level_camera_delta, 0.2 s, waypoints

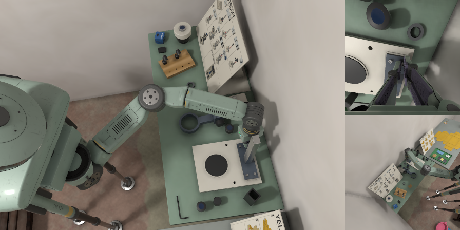R 194 1243 429, 3 100 -9, 95 0 32, 6. Base. Camera 1295, -9 90 42, 100 10 0

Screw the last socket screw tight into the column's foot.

R499500500501531498501 B500500500
